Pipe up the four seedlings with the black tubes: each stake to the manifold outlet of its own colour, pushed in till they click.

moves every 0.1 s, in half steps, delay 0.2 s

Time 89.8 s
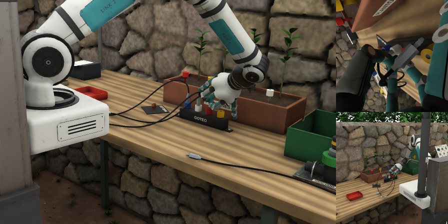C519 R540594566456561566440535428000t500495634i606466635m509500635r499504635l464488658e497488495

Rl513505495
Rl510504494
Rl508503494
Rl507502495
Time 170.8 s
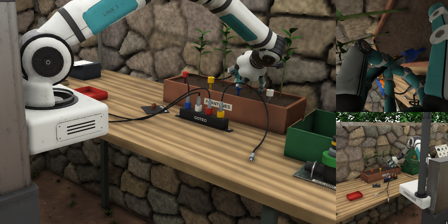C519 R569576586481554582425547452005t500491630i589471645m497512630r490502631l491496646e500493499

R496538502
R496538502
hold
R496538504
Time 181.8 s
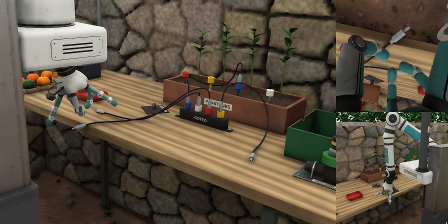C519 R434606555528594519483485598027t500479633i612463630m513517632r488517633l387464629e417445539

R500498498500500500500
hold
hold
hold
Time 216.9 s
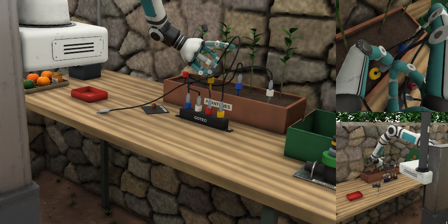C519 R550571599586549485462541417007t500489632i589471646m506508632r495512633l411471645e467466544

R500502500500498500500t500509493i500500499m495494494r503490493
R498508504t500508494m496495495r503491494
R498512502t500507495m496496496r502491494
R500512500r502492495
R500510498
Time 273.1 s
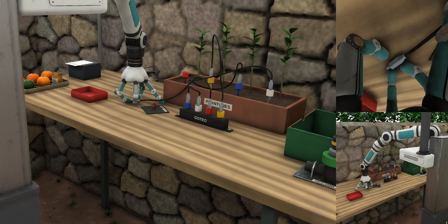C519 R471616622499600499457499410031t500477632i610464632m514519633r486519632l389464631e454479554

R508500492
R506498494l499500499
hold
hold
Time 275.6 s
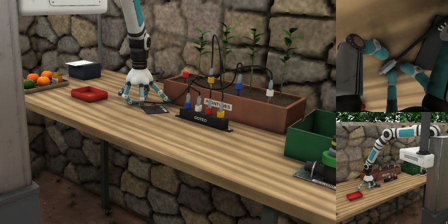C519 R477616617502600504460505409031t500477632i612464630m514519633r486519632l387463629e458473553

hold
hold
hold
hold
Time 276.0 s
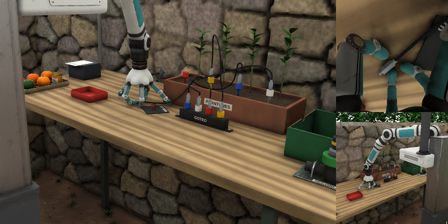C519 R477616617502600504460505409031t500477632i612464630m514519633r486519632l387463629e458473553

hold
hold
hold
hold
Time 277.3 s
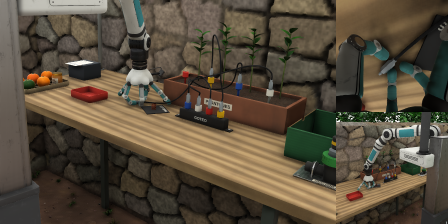C519 R477616617502600504460505409027t500479632i612464630m513517633r487518632l387463629e458473553

Rt500504500m497496500r503496500
Rt500504500m497496500r503496500
Rt500505500m497496500r503496500
Rt500499500m497496500r499501500
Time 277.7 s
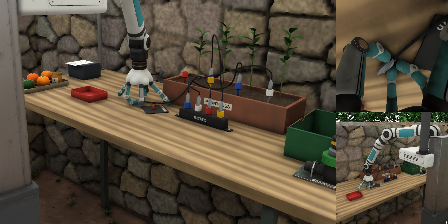C519 R477616617502600504460505409016t500484632i612464630m509512632r490513632l387463629e458473553

Rm497496500
R502500498m497496500
Rm497496501
Rm497496503
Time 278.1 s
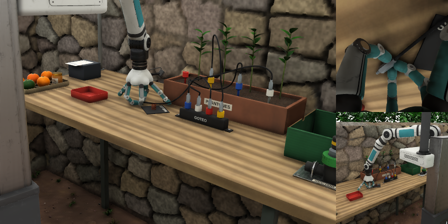C519 R477616617502600504460505409011t500484633i612464630m506508632r491513632l387463629e458473553

Rt500504498m499499498r502498499l501500501
Rt500510493i496501504m496495493r505493495l504501504
Rt500516488i494502505m494491488r508489491l506502505
Rt500515488i494502505m493489488r508489490l506502506
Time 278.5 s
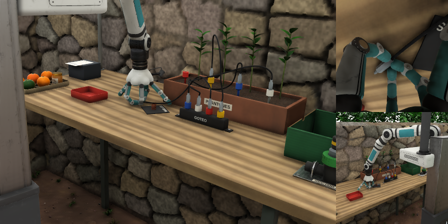C519 R477616617502600504460505409009t500483633i612464630m503504633r490513632l387463629e458473553

Ri494502505l506502505
Rt500513490i494502505l506502505
Ri494502505m493489490r507491492l506502505
Ri494502505l506502505
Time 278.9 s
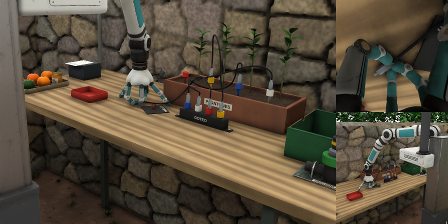C519 R477617617502600504460505409004t500488631i607465634m503505631r492510630l393465634e458474553

Ri496501503l506502504
R500498496t500508493i500500499m497494493r505494494l502500501
Rt500500499i504499496m503503499r500500499l499499499
R500500496500500500500t500494502i508497493m508509502r497504502l494498495
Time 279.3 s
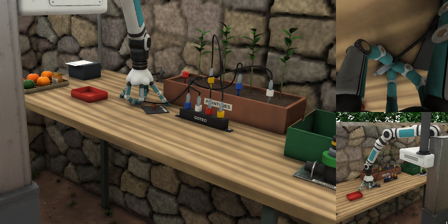C519 R477616617502600505460505409004t500488631i605466637m502505631r492510631l396466637e458473553

R498500496t500494502i509497492m508510502r497504502l494498495
Rt500494502i509497492m506508502l491497492
Rt500498501i507498493m503504501l494498495
Ri504499496
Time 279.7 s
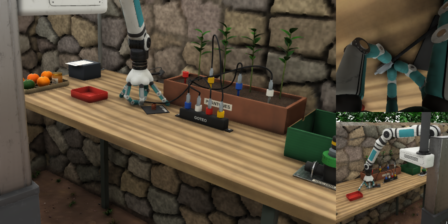C519 R477616617502600505460505409015t500483632i607465634m508511632r491513632l393465634e458473553

R498496498
R494496500i503499497
R492496500
hold
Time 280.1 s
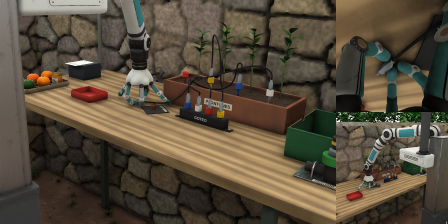C519 R477616617502600505460505409021t500481633i610464632m511515633r490514632l387463629e458473553

R498498498
hold
hold
Rt500499499m501501500r499502500
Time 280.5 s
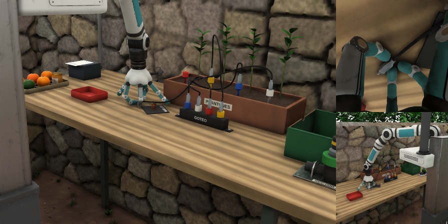C519 R476616617502600505460505409021t500481633i612464630m511515633r490514632l387463629e457473554

R498496496t500498499m501502500r498503500
Rt500498500r498502500
R498498496
R496498498
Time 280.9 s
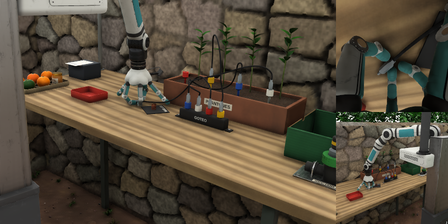C519 R476616617502600505460505409023t500481632i612464630m512516633r489516632l387463629e457473554

R494498498
R496496498
hold
hold
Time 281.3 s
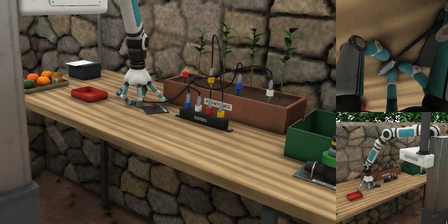C519 R475616617502600505460505409026t500479633i612464630m512517633r488517632l387463629e457473554

hold
Rt500497500m502502500r499502500
R500496498
R498494498
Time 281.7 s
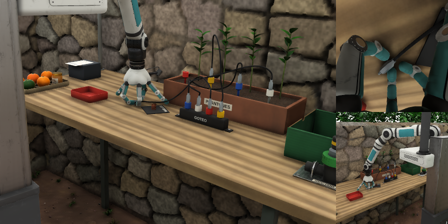C519 R475616617502600505460505409026t500479633i612464630m512517633r488517632l387463629e456473554

R498492498
R494496496
R492498496
R494500498
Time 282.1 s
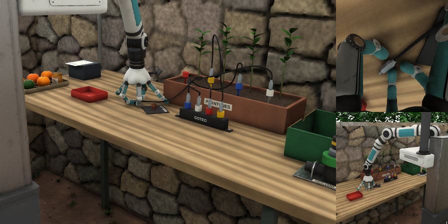C519 R475616617502600505460505409031t500477633i612464630m514519633r487518632l387463629e456472554

R498502498
hold
hold
hold
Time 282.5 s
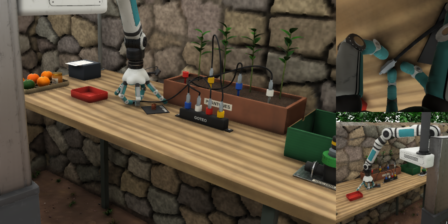C519 R473616618502600505460505409031t500476633i612464630m514519633r487519632l387463629e456472554

hold
R500498502t500504500i501500499m498497500r502497500
R500496506500500502500t500502499m499499499r501499499
R498496508t500507496i499500501m496495497r504495497l502501502
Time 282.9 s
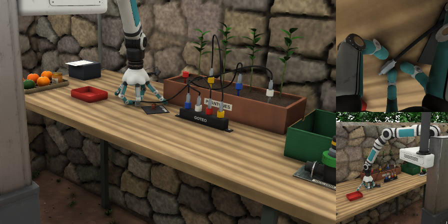C519 R473616617502600505460505409031t500476633i612464630m514519633r487519632l387463629e456472554

R498498508498500500500t500502500i501500498m498498500r501498500l500501500
R500498510498500500500t500502499i501500499m498498499r501498499l501500501
R500496512t500506496i499500501m496494496r504495496l503501503
R500496510498500502500t500500501i503499497m500500501r500500501l500499499
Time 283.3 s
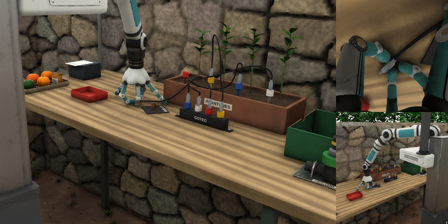C519 R473616620501600504460504409022t500482631i611464631m511515631r489515631l388464630e455474554

R500496508t500504498i501499499m498496498r502497498l501500501
R502498504t500507496i498501501m496494496r504494496l503501503
R504498500i495502505l506502505
R504498496t500504498i494502505m498497498r503496498l507503506
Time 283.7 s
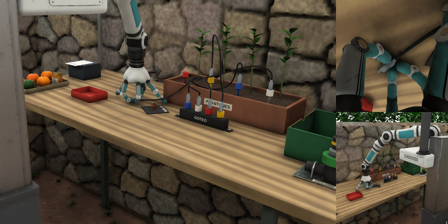C519 R473616622500600502460502409017t500484630i610464632m510513631r490514631l390464632e455478554

Rt500501500i494502505m500500501r501497500l507502505
Rt500500501i494502505m501501502r500499501l506502504
Rt500499501i494502504m501502502r499500501
Ri497501502r499499500l504502503
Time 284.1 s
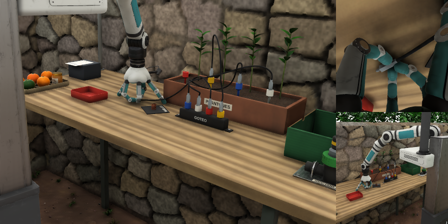C519 R474616623500600502460502409011t500487629i605466636m507510628r492512630l396466637e455478554

Rt500499501i500500499m501501502
Ri499500500r500500501l502501501
Ri499500500m501501501l499499499
Rt500499501i501500500r499501501l497499498
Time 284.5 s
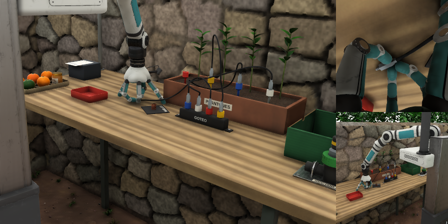C519 R474616623501600503460503409013t500486630i603467638m508511630r492512631l399467639e455478554

Rt500497501i502499499m501503500r498502500l496499497
Ri502499498m501502501l496499497
Rt500498501i508498493m501502501r499502501l492497493
Rt500498501i509497492m501502501r499501501l492497493
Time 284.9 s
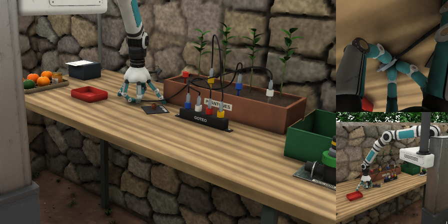C519 R474616623500600503460503409015t500484631i605466636m509512631r491513632l396466637e455478554

Rt500499501i510497491r499501501l493498494
Ri504499496
hold
hold
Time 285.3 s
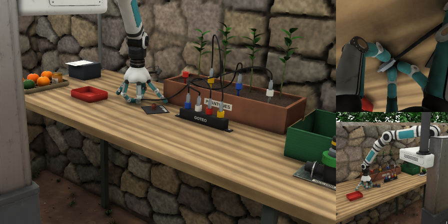C519 R474616623500600502460502409020t500482633i612464630m510515632r490514632l389464630e455478554

Rt500503500m499497500r502498500
Rt500505500m497496500r503496500
Rt500505500m497496500r503496500
Rt500500499m497496500r500499500
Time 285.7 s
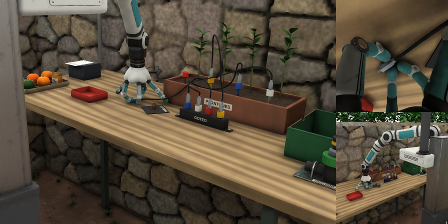C519 R474616623500600502460502409019t500483633i612464629m510514633r490514633l387463629e455478554

Rt500499499m497496500r499500499
Rm497496500
Rm497495500
Rt500502498m499498498r502498498
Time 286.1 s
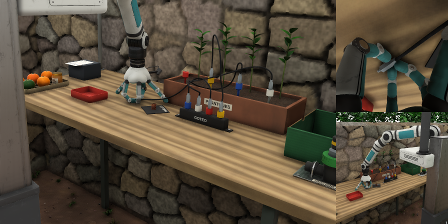C519 R474616623500600502460502409014t500484633i612464629m507510633r491514634l387463629e455478554

Rt500507495i496501504m497496495r504494496l503501503
Rt500508494i494502505m497495494r505493495l506502506
Rt500507496l507502506
Rt500507495i494502505m496495495r504494495l507502506
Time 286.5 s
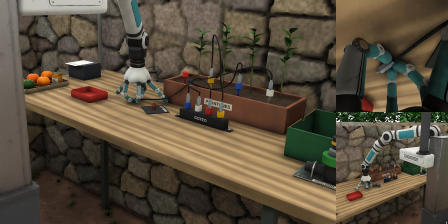C519 R474616623500600502460502409008t500486631i611464631m505507631r492511631l388464630e455478554

Rt500509494i494502505m495494494r505493494l506502505
Ri494502504l506502505
Ri494502504
Ri494502504m495493494l504501503
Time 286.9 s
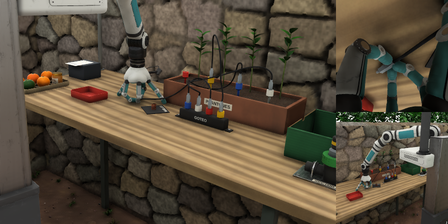C519 R474616623500600502460502409007t500487630i605466636m505507631r492511631l395466636e455478554

Rt500509494i494502504r505492494
R500494496t500511492i493502504m494491492r507490492
R498480494t500512490m493490490r507489491
R498458494500502500500t500512491i493502504m493490491
R500428494500504498500t500508494i493502504m495493494r505492494
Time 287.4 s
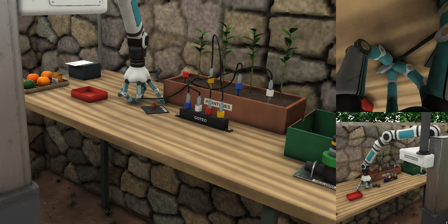C519 R474616623501600503460503409007t500488630i601467638m504507631r493511631l398467639e455477554

R500410492500506492500i494502503
R504404490498506486500t500509493i495502503m495492493r505491493
R510406486498508478500t500511492m494491492r506490492
R518410484498508472500t500512490m493490490r507489491
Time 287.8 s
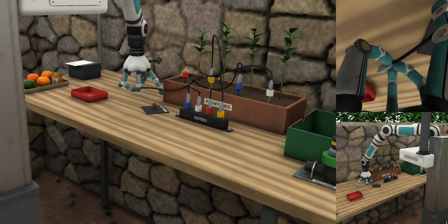C519 R474602622504600503457504410006t500488631i592470644m505506631r493511631l400467640e455462554

R526414480498508468500t500513490
R538420478500506462500r507488490
R550426478502506458500
R556432478502506456500
